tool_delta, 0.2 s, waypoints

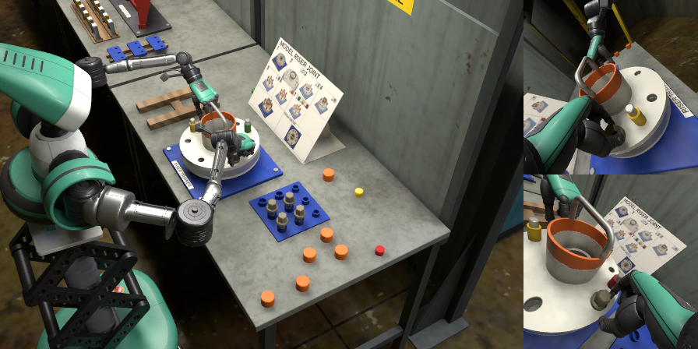R -90 1267 1377, -7 99 12, 52 -7 85, 22, tips 15 18 124, 16 68 124, 7 44 74, -10 41 66, -21 39 59. L -210 1265 1585, 6 99 -13, -65 14 75, 7, tips 22 -31 124, 17 -61 124, 7 -45 62, -10 -43 56, -22 -42 51. Base. Camera 2220, 0 70 72, 100 1 0

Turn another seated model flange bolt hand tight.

R517508504500500483502t500500500i499506501m500500500l500500500 L493501499500499499493t496473489i503523490m500500500r500500500l500500500 B500500500
